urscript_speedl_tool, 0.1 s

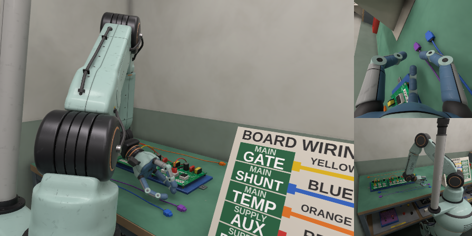R -17 357 708, 71 49 -50, -40 87 29, 32, tips 0 -24 146, 21 12 146, -21 12 147. Base. Camera 401, 0 19 98, 100 -1 0

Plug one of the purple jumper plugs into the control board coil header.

speedl(in_tool([0.024, -0.020, 0.118, -0.44, 0.30, 0.22]), a=5)
rq_move(197)
set_thumb([0.000, 0.000, 0.000])
set_index([0.000, 0.000, 0.000])
set_middle([0.000, 0.000, 0.000])
set_base([0.000, 0.000, 0.00])
